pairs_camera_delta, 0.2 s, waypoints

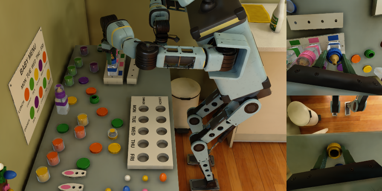R 102 -209 1895, 0 78 63, 16 62 -77, 44. L -162 -185 1700, 0 78 63, -36 58 -73, 45. Base. Camera 1050, 0 -78 -63

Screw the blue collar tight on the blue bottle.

R: position x=+0 y=+0 z=+0 grip=-10 | L: position x=+0 y=+1 z=+0 rotation rx=+0.5 ry=+13.2 rz=+10.7 grip=+12 | base forward=+0 left=+0 turn_left=+0.0
